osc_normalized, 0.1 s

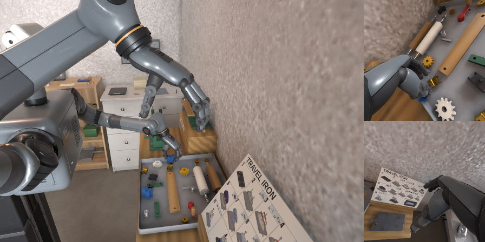R 413 -331 589, 0 0 -100, 91 -42 0, 96, tips 17 -13 122, 29 106 123, 6 107 125, -18 107 121. L 507 254 66, -14 8 -99, -89 43 16, 31, tips 17 -23 124, 26 -71 125, 6 -70 124, -15 -71 121. Base. Camera 340 -730 775, 20 88 -44, 97 -22 1

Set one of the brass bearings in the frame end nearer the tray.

[0.000, 0.000, 0.000, 0.000, 0.000, 0.000, -1.00, 0.000, 0.000, 0.000, 0.000, 0.000, 0.000, 0.000, 0.000, 0.000, 0.000, 0.000, 0.000, 0.000, 0.002, -0.026, 0.000, 0.000, 0.000, 0.35, 0.000, 0.000, 0.000, 0.000, 0.000, 0.000, 0.000, 0.000, 0.000, 0.000, 0.000, 0.000, 0.000, 0.000, 0.000]
